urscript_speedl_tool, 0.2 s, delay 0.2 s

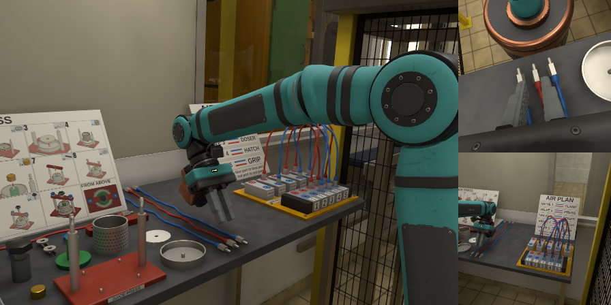R 4 339 812, 38 81 -45, -76 1 -65, 19. Base. Camera 402, 1 22 97, 100 -4 0

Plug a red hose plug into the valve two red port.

speedl(in_tool([0.000, 0.000, 0.000, 0.00, 0.00, 0.00]), a=5)
rq_move(212)
set_base([0.000, 0.000, 0.00])
